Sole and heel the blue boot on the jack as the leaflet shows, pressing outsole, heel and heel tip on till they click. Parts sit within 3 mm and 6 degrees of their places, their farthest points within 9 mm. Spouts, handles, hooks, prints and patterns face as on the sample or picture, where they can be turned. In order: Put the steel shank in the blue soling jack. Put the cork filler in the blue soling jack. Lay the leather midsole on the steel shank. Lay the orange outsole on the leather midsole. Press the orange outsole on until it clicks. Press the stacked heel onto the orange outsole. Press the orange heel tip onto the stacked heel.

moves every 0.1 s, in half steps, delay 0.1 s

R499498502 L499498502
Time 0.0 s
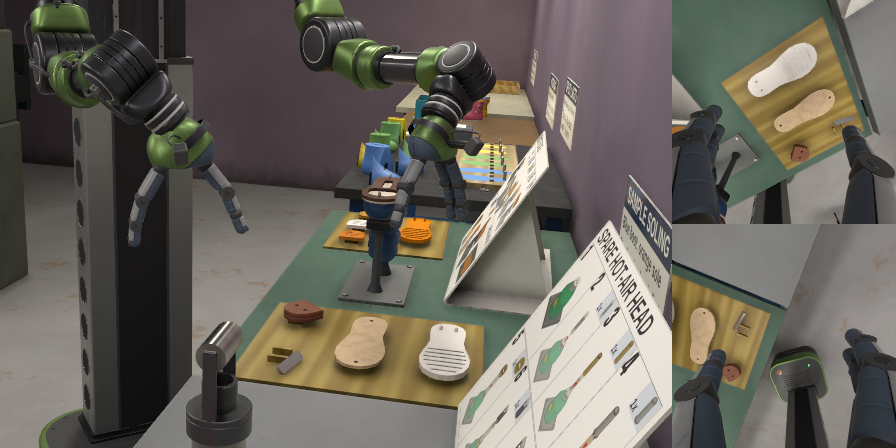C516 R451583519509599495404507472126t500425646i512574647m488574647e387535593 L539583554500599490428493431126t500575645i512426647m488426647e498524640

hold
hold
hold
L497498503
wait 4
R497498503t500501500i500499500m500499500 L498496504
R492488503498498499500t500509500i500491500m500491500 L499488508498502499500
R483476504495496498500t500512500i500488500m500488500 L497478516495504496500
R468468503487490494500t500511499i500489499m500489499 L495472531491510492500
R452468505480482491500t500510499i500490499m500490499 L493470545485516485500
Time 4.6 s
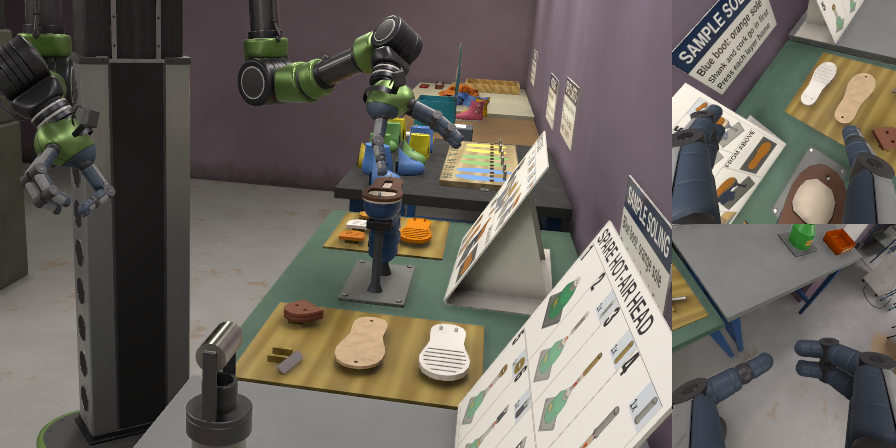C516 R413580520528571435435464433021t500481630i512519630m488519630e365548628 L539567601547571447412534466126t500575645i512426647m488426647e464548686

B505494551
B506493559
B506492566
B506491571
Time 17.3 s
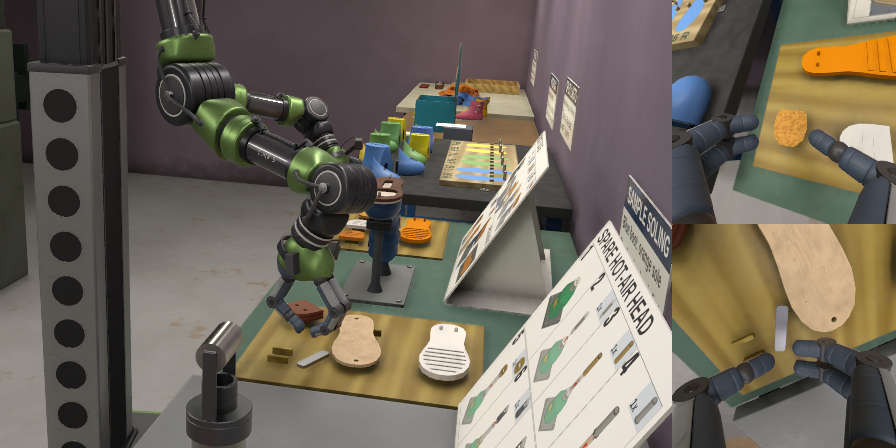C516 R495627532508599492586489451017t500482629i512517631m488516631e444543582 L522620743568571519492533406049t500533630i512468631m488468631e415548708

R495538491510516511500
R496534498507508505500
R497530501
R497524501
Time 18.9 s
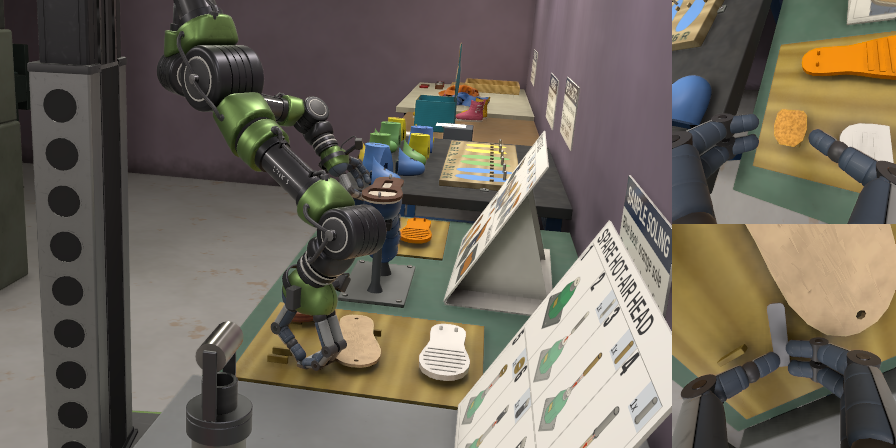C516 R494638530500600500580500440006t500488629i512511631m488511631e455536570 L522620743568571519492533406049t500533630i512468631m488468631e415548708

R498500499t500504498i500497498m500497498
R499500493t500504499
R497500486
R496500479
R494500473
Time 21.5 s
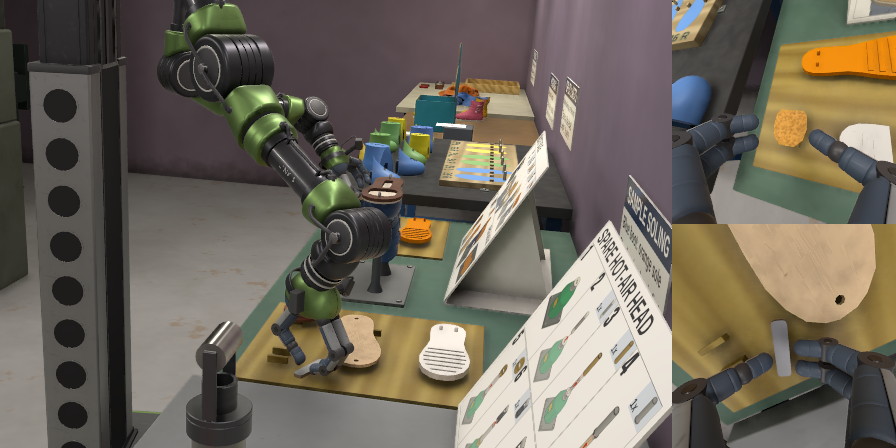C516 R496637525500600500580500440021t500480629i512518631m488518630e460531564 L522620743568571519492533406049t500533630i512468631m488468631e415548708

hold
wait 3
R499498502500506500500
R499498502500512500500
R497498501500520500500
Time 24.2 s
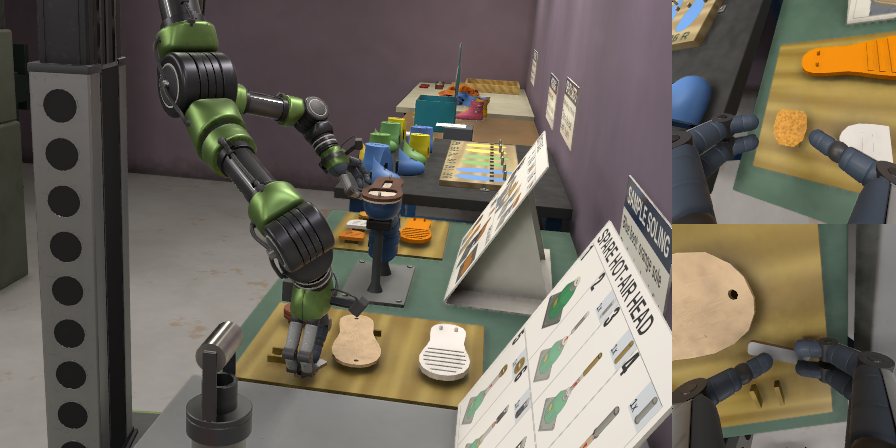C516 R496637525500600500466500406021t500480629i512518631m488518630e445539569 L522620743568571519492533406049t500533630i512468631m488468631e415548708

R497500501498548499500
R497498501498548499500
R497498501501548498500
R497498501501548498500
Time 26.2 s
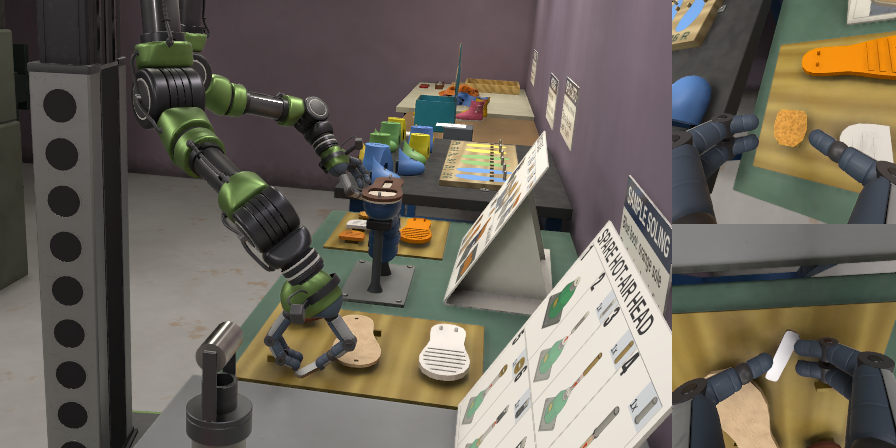C516 R495637525500600500402500518021t500480629i512518631m488518630e430548591 L522620743568571519492533406049t500533630i512468631m488468631e415548708

R498498499498548499500
R497498501498546499500
R497498501498542499500
R499498502500534500500
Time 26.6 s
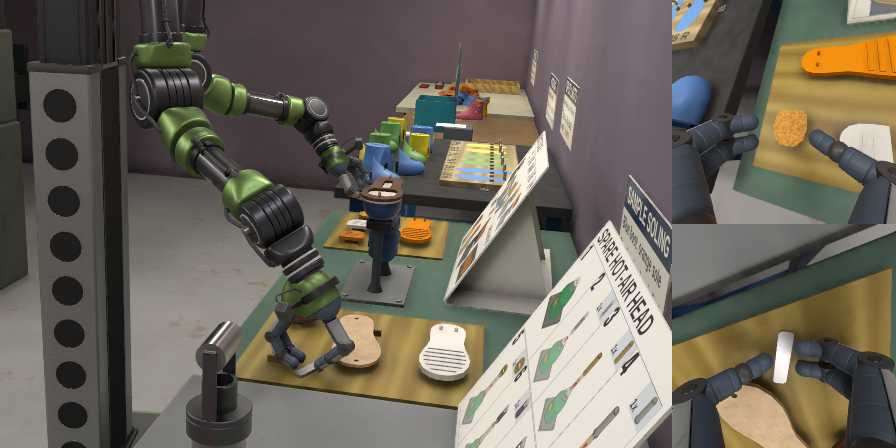C516 R495637525500600500410500544021t500480629i512518631m488518630e428548594 L522620743568571519492533406049t500533630i512468631m488468631e415548708

R500500500500526500500
R500504500
R498508499
R497506501500502500500
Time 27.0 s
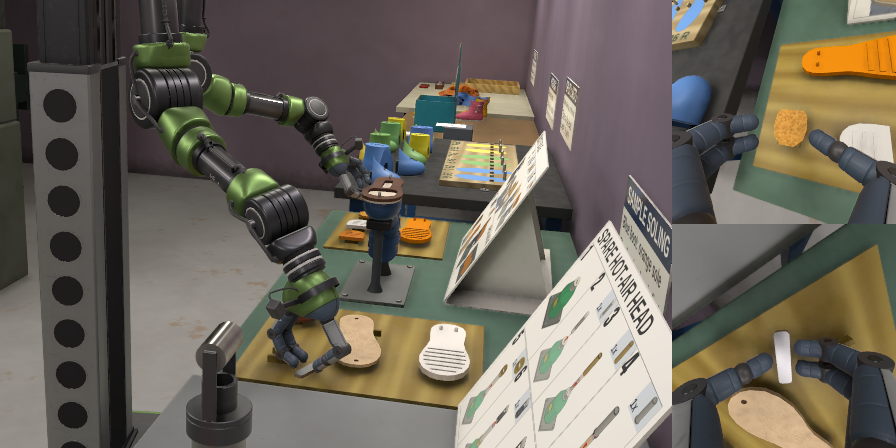C516 R495637525500600500419500559021t500480629i512518631m488518630e428548595 L522620743568571519492533406049t500533630i512468631m488468631e415548708

R497504501
hold
Rt500504500i500495499m500496500
Rt500505500m500495500
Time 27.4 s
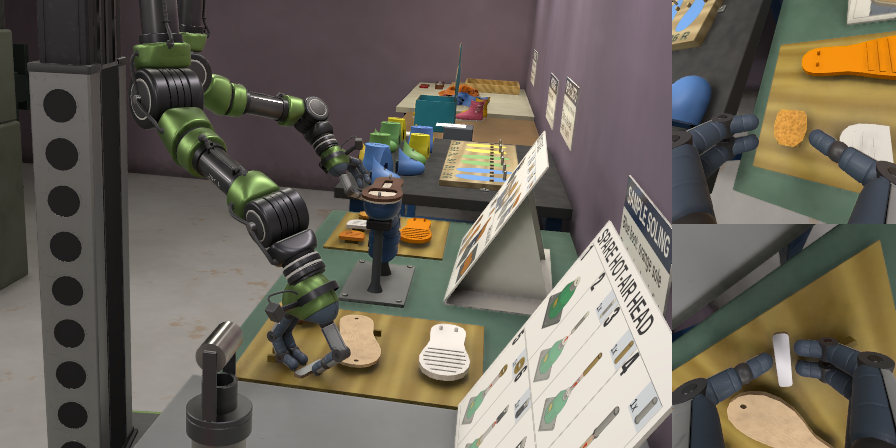C516 R495638525500600500420500560021t500480629i512518631m488518630e428548594 L522620743568571519492533406049t500533630i512468631m488468631e415548708

Rt500505500i500495500m500495500
Rt500505500i500495500m500495500
Rt500505500i500495500m500495500
Rt500501500i500499500m500499500
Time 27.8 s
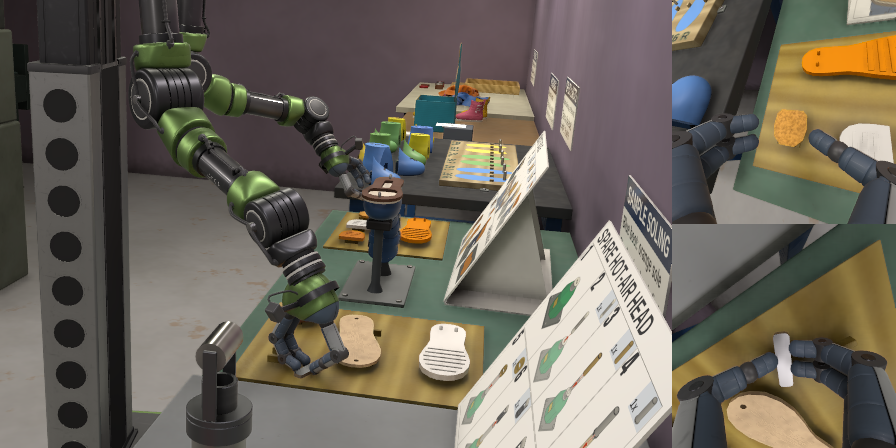C516 R495638525500600500420500559010t500486629i512513631m488513631e428548594 L522620743568571519492533406049t500533630i512468631m488468631e415548708

Rt500501499i500499499m500499499
Rt500502498i500498498m500499498
hold
Rt500503499i500497499m500497499
hold
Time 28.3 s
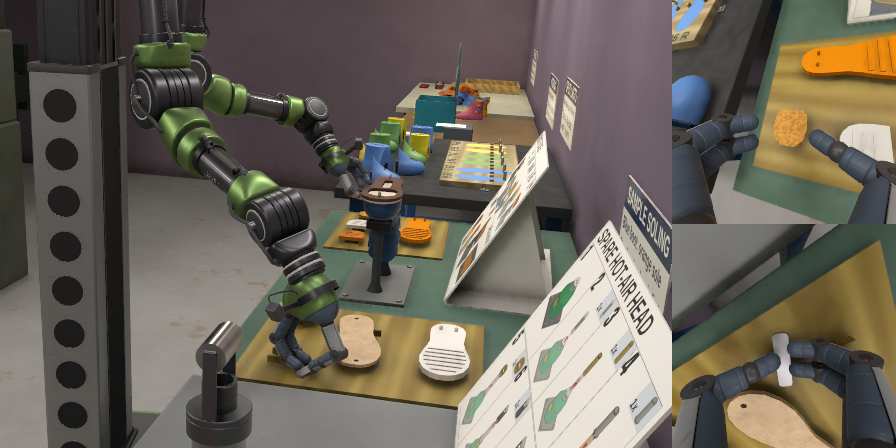C516 R495638525500600500420500559006t500488628i512511630m488512630e428548594 L522620743568571519492533406049t500533630i512468631m488468631e415548708

hold
L498488499
R497498501 L498472499
L498444499498498499500
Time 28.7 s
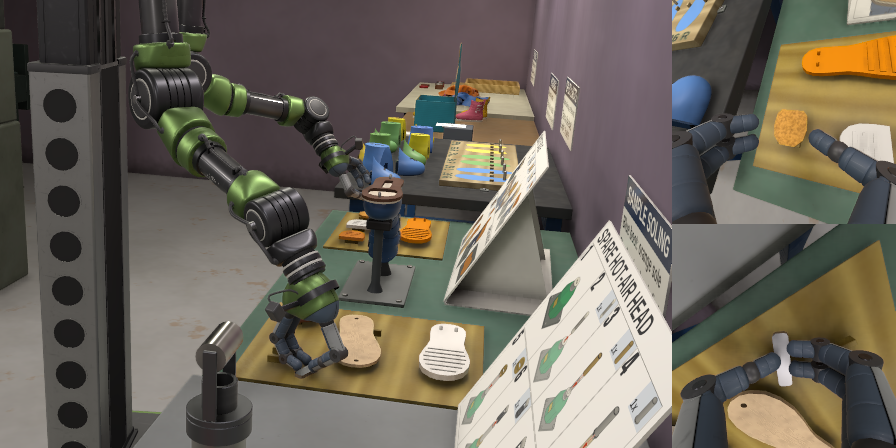C516 R495638525500600500420500559006t500488629i512511631m488511630e428548594 L522620743568571519492533406049t500533630i512468631m488468631e415548708

R498496499 L498420499495494498500
L499396497490490498500
R498494499 L499380493486486496500
R500484500 L500368491485486495500
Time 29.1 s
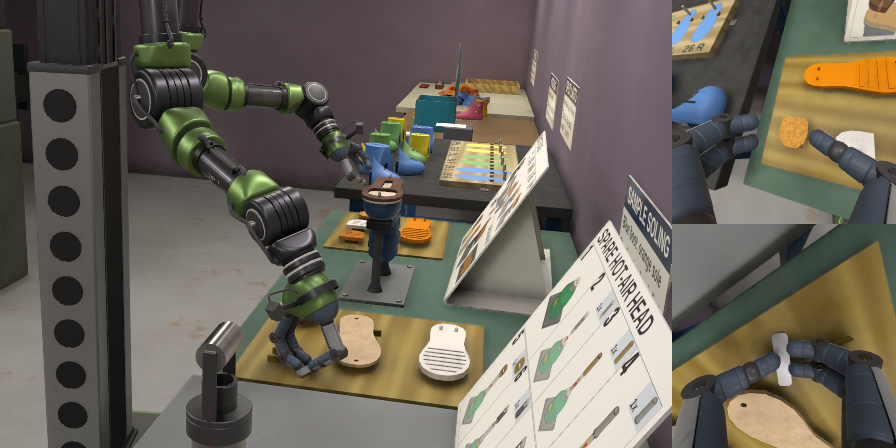C516 R495638525500600500420500559006t500488629i512511631m488511630e428548594 L522608743568571519495530405049t500533630i512468631m488468631e412548706

R499472502 L501366487483486495500
R501454503497498497500 L502366486483486495500
R501440503492496492500 L503368479483486495500
R502434505485494485500 L503370473483488495500
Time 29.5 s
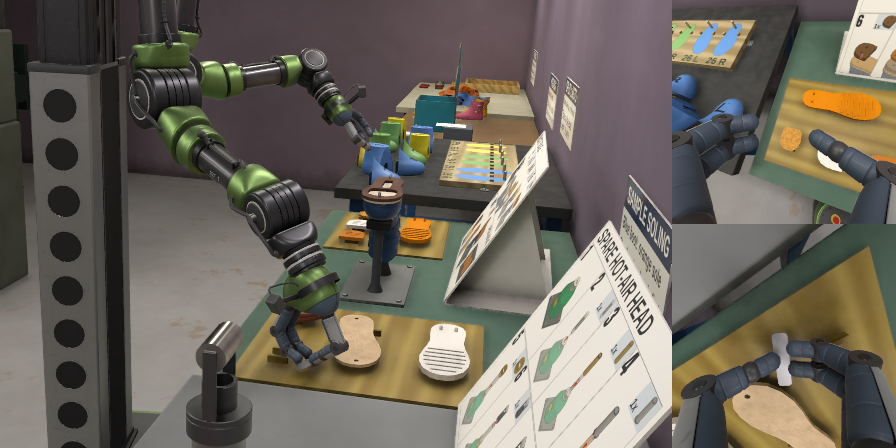C516 R495634525500600500420500559006t500488629i512511631m488511630e427548596 L523586741568571518504521402049t500533630i512468631m488468631e410547705

R505432504475490476500 L502370466483492495500
R506436507471488472500 L505376454483496495500
R510436507467486470500 L506384441483500495500
R512436507465486470500 L511410420482506496500
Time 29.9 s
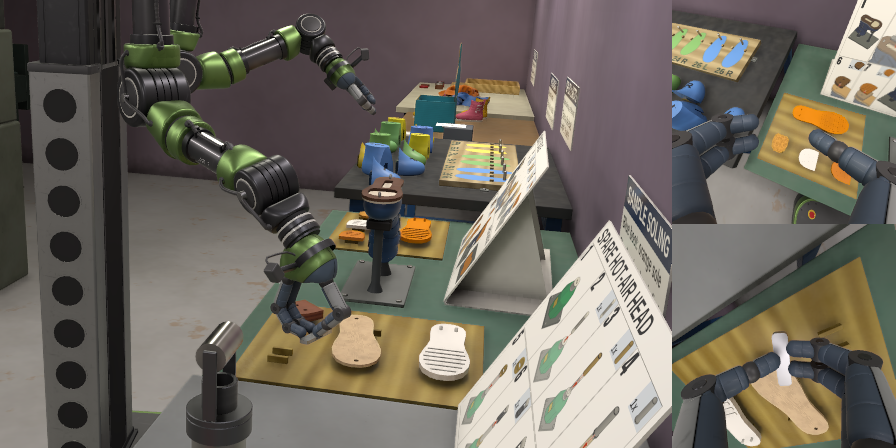C516 R496623525511599489418516554006t500488629i512511631m488511630e420549603 L524564735569571515510512401049t500533630i512468631m488468631e410547706

R516432507465484470500 L515442402482510496500
R525420509467478475500 L516494393481512498500
R533406510471474481500 L514540397481510498500
R544392510476470490500 L509582414481506498500
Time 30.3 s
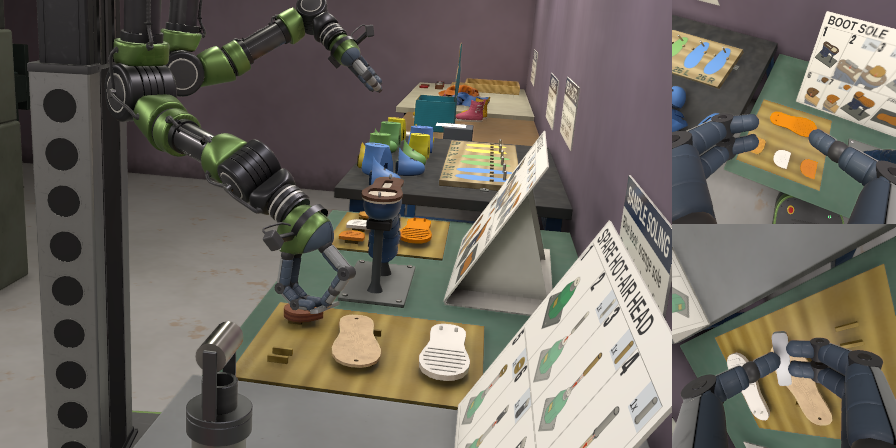C516 R500612526529591472417539541006t500488629i512511631m488511630e413548611 L526553720570571506506501400049t500533630i512468631m488468631e411548709

R552384512482466496500 L507604433481502498500
R556384511483466499500t500504498 L505610454485500500500
R558388512480466496500 L501602472489498500500
R557398514475470487500 L500578485494498499500
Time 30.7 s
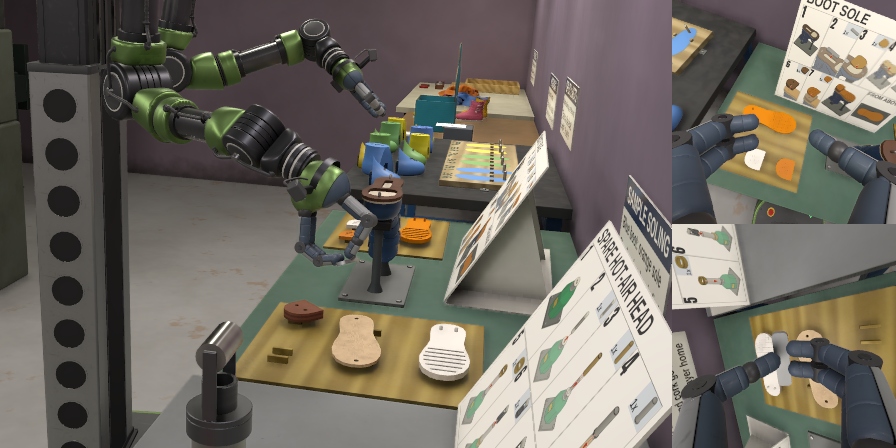C516 R508593527538586467414546520006t500488629i512511631m488511630e412548612 L528568707570571497504491400049t500533630i512468631m488468631e405547709

R555404513471472481500 L498554495
R551412514472474479500 L496530498
R547420512475478482500
R539436511483484488500
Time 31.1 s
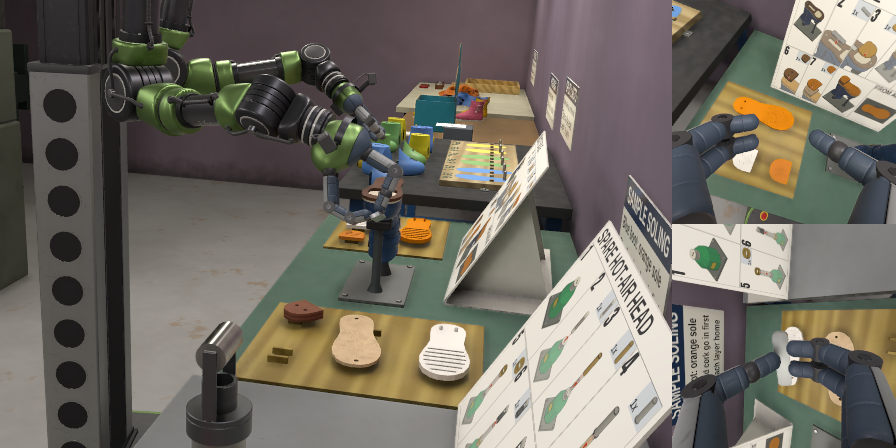C516 R518577529551577462416554498006t500488629i512511631m488511630e413548610 L528579705570571495505488401049t500533630i512468631m488468631e403546709

R530454507490490493500
R516472503
R506486501499498497500
R499496502
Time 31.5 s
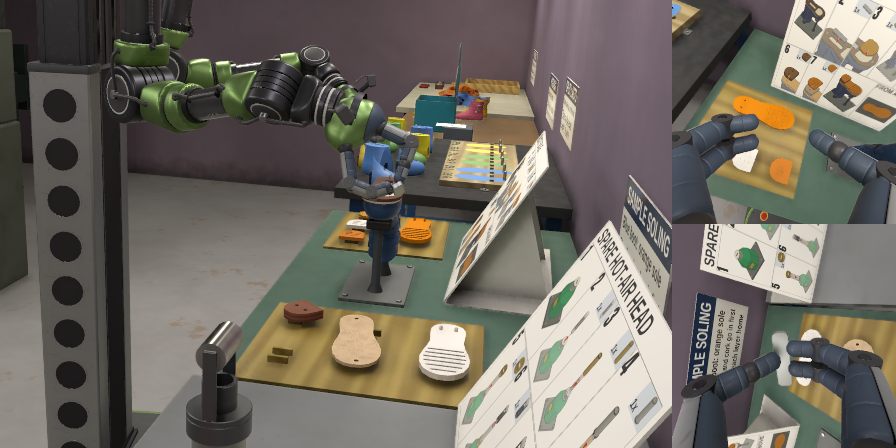C516 R524568531558571460419558487006t500488629i512511631m488511630e414548608 L528580705570571495505488401049t500533630i512468631m488468631e403546709

hold
hold
hold
hold
B502506502
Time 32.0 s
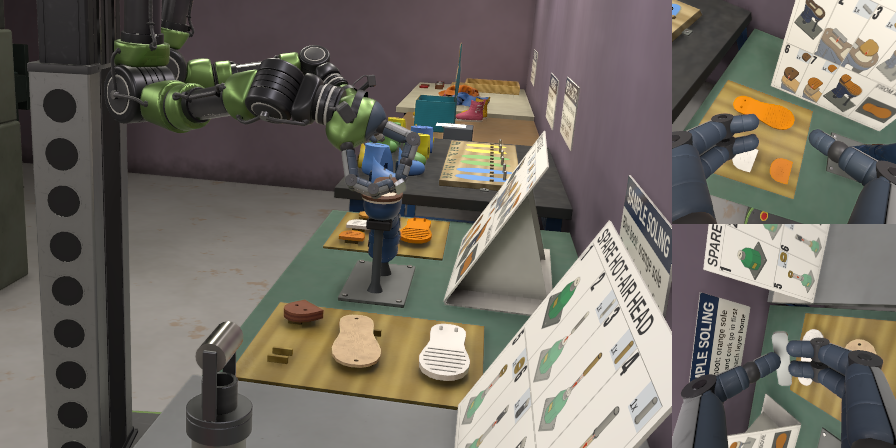C516 R525567531558571460420558487006t500488629i512511631m488511630e414548608 L528580705570571495505488401049t500533630i512468631m488468631e403546709

B504517506
B507530511
B509541516
B512551519
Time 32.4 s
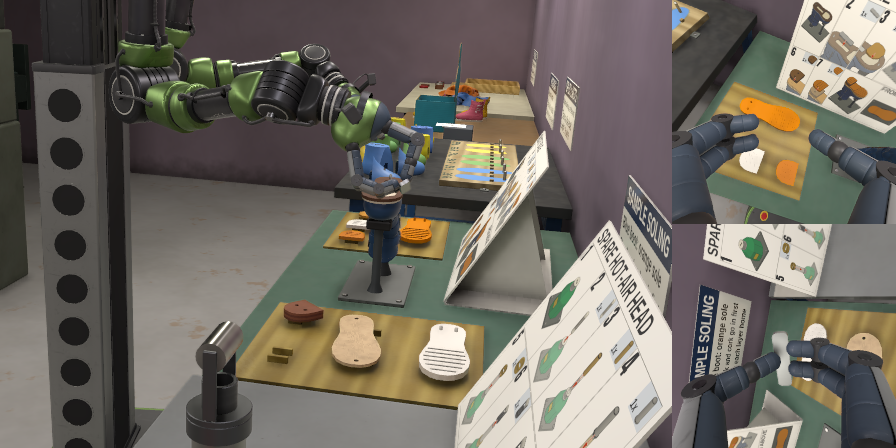C516 R528568537559571461420559486006t500488629i512511631m488511630e417548615 L528579712571571497507489401049t500533630i512468631m488468631e404546715

B513558522
B514563523
B515565524
B515565524
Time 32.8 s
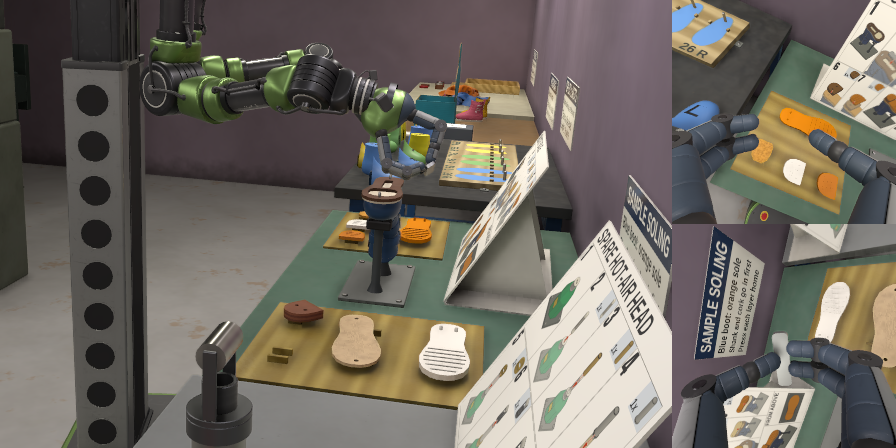C516 R541567570561571464421558481006t500488629i512511631m488511630e425548639 L531580745571571501513488402049t500533630i512468631m488468631e406546738

B514562524
B513557522
B511550519
B509541515
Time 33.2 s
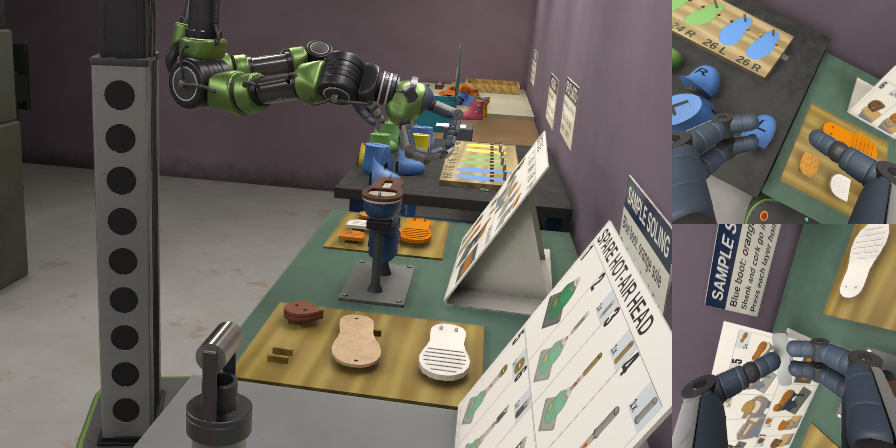C516 R553567606563571468423558475006t500488629i512511631m488511630e432548666 L531580779570571505519488403049t500533630i512468631m488468631e407546764

B507530511
B504517507
hold
hold
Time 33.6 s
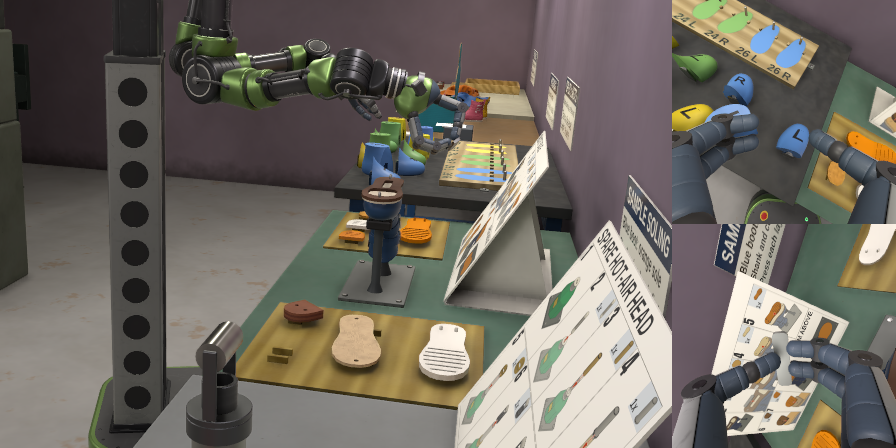C516 R557567625564571470423558473006t500488629i512511631m488511630e435548681 L530580798570571508523488403049t500533630i512468631m488468631e406546778

hold
hold
hold
hold
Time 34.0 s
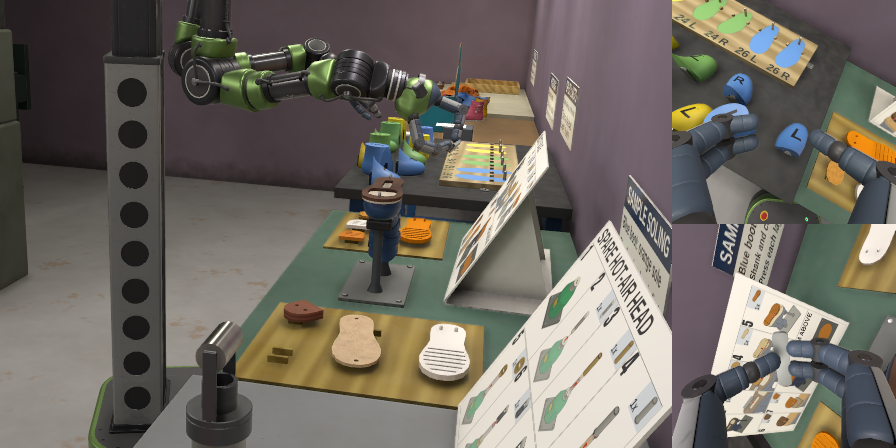C516 R557567623564571471423558473006t500488629i512511631m488511630e435548681 L529579796570571508523489403049t500533630i512468631m488468631e406546778

hold
hold
hold
R497490497 L496490489500502500500
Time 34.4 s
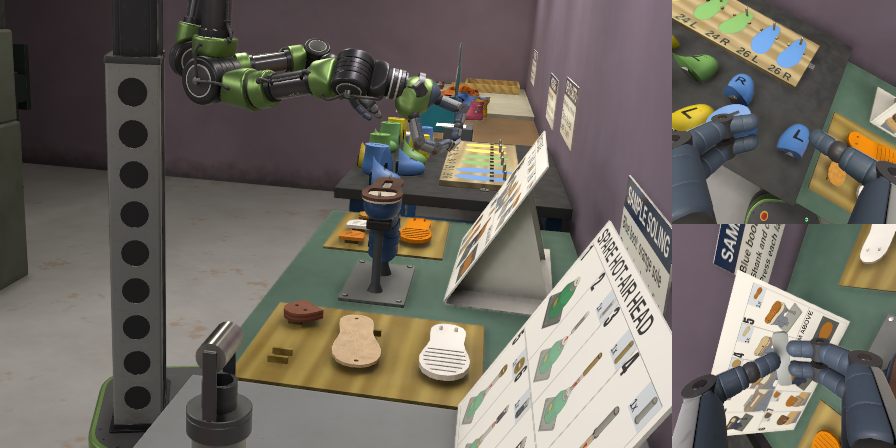C516 R558567625564571471423558473006t500488629i512511631m488511630e435548681 L530580797570571508523488403049t500533630i512468631m488468631e406546778

R498476499 L494484478500506500500
R497460501 L491482455500514500500
R497446503502500501500 L489486430500520500500
R495422502508502508500 L485498404498528499500
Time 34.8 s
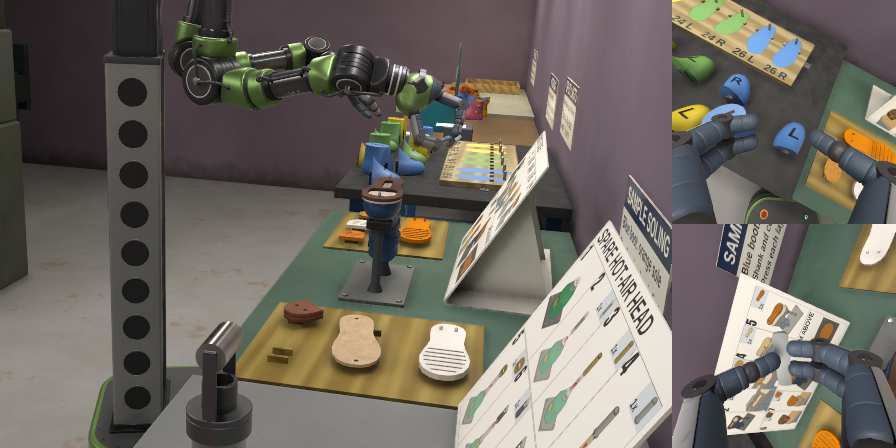C516 R558564624564571471423558473006t500488629i512511631m488511630e436548681 L529578794570571506520488403049t500533630i512468631m488468631e405546778

R488404503514506517500 L482510385498532499500
R471398507519512526500 L481528378498536499500
R451414513524516530500 L481542378498536499500
R428466519524518526500 L482560387498534499500
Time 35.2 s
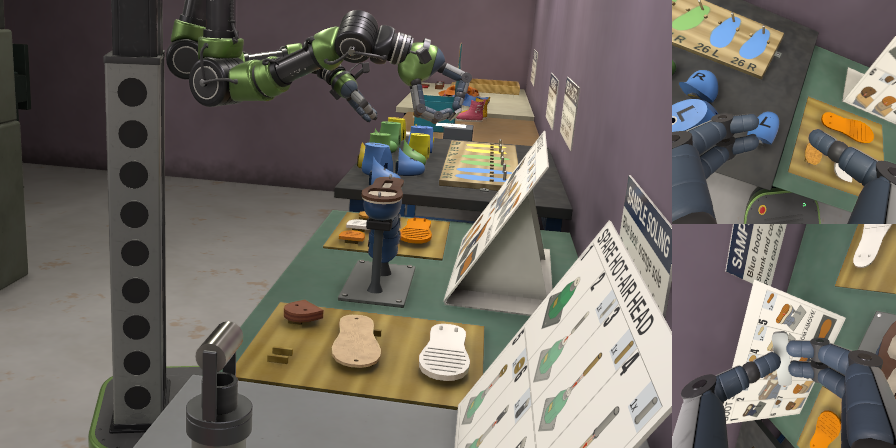C516 R556551625558577474419554478006t500488629i512511631m488511630e441549678 L527579776570571494503488401049t500533630i512468631m488468631e402546781

R413522523521520518500 L484574397496532498500
R410574526518520510500 L485588408496528498500
R417596525515522506500 L486598422496524498500
R432600520516520514500 L487612435498520499500
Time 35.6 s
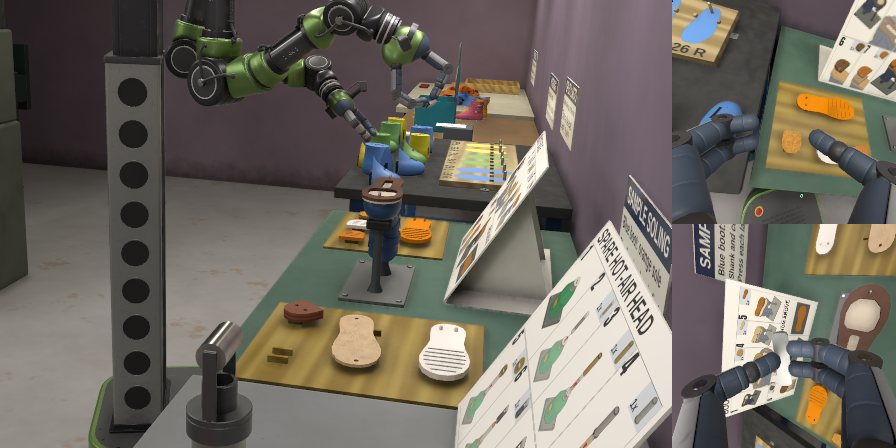C516 R543551629546586479411545494006t500488629i512511631m488511630e436548680 L524591757568570480485487402049t500533630i512468631m488468631e403546785

R447594516519518526500 L491618450498516499500
R462582512522514536500 L495614467
R473570508522512540500 L498602480500506500500
R478560506524510541500 L498578490
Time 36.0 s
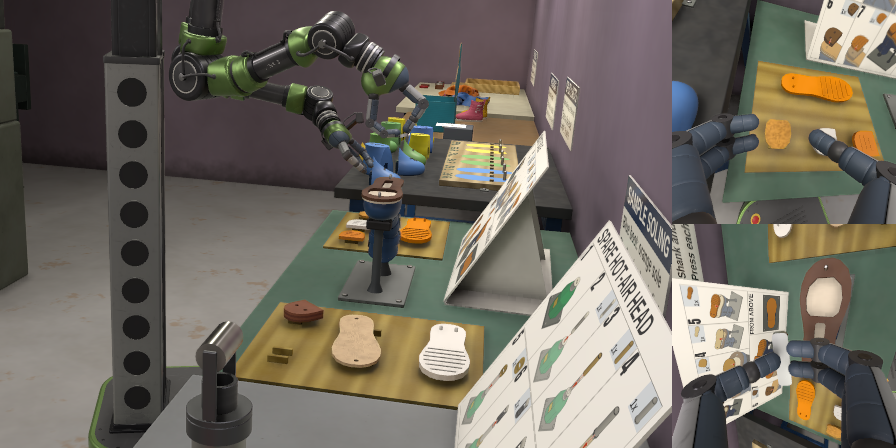C516 R533567632533593484407535508006t500488629i512511631m488511630e428547685 L523610748567570473475486404049t500533630i512468631m488468631e408547787

R481554505522510540500 L498554495500502500500
R481554505521510537500 L496528498
R481556505516508533500
R483552504512504523500
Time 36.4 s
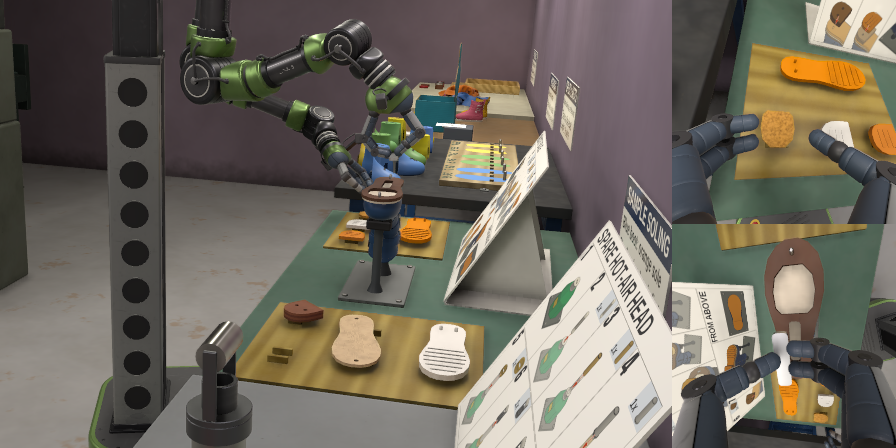C516 R529577633510599495402511517006t500488629i512511631m488511630e435548681 L523621746566570472474486404049t500533630i512468631m488468631e412548786

R488542503
R493526501
hold
hold
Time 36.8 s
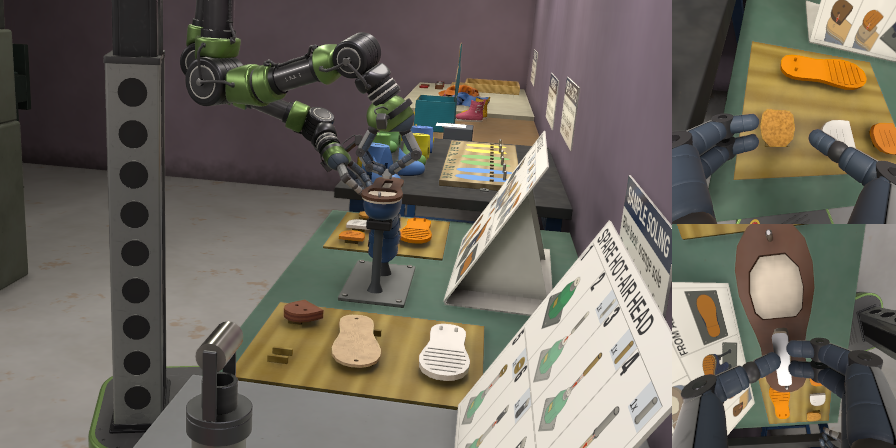C516 R527585634500600501402500519006t500488629i512511631m488511630e437548679 L523621746566570472474486404049t500533630i512468631m488468631e413548786

hold
Rt500504497i500498500m500498500
hold
hold
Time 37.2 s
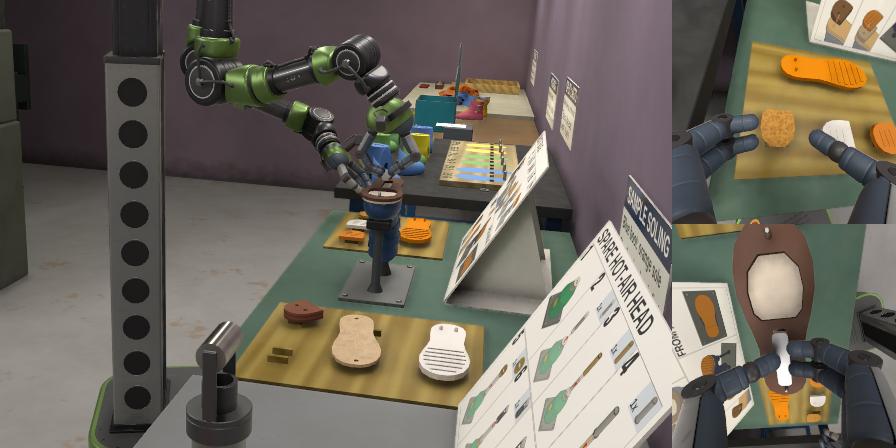C516 R527586634500600500402500519006t500488629i512511631m488511631e437548680 L523621746566570472474486404049t500533630i512468631m488468631e413548786

R498504504
R499510506
R499514506
R500512504
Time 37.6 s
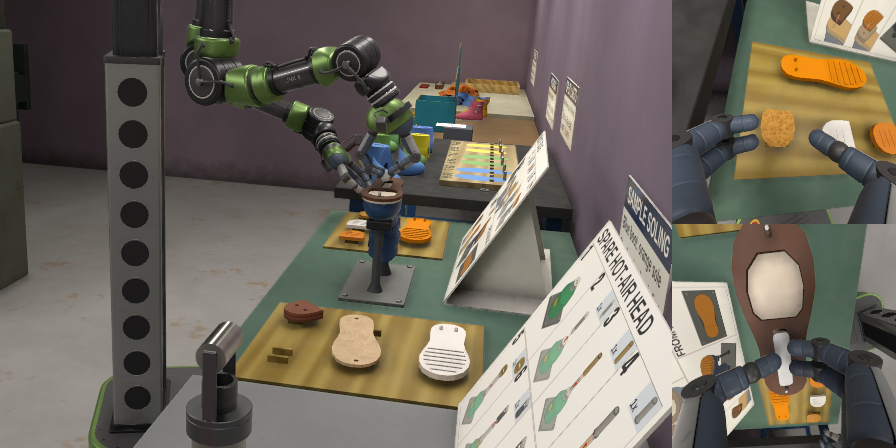C516 R527586634500600500402500519006t500489628i512512632m488512632e437548680 L523621746566570472474486404049t500533630i512468631m488468631e413548786

R499510502
R499510502
R497510501
R497508501t500503499i500497498m500497498
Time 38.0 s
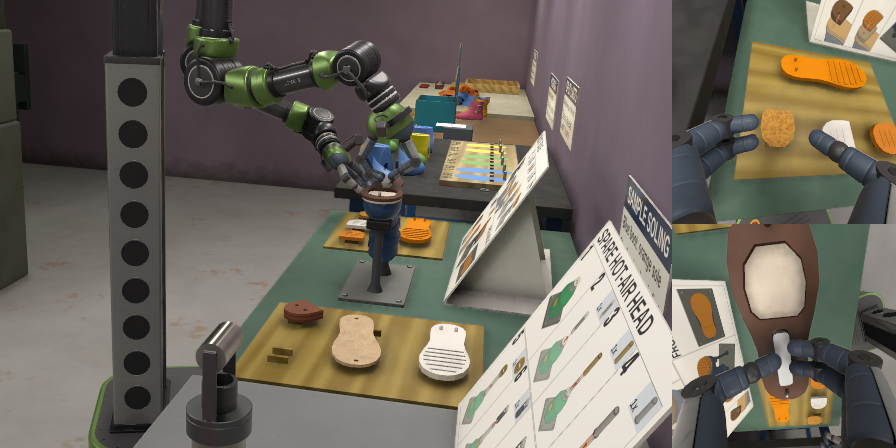C516 R528589635500600500402500519006t500489628i512512632m488512632e436548680 L523621746566570472474486404049t500533630i512468631m488468631e413548786

hold
hold
hold
hold
